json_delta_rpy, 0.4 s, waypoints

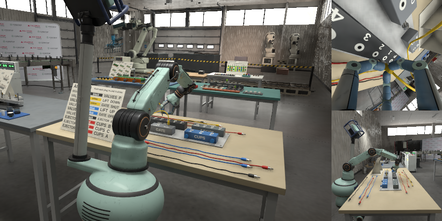R 577 150 101, -18 63 -76, -18 74 65, 12, tips 0 -13 132, 13 6 133, -13 8 133. Base. Camera -807 -483 510, 89 39 -25, 41 -91 3

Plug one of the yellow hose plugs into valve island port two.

{"arm": {"position": {"x": 1.4, "y": -9.7, "z": -8.8}, "rotation": {"roll": -1.3, "pitch": 4.4, "yaw": -0.1}, "grip": 0.00, "thumb": {"thumb_x": 0.0, "thumb_y": -0.2, "thumb_z": -0.2}, "index": {"index_x": -10.9, "index_y": -0.1, "index_z": -6.0}, "middle": {"middle_x": 9.9, "middle_y": -2.1, "middle_z": -6.1}}, "base": {"forward": -0.1, "left": 0.1, "turn_left": 0.0}}
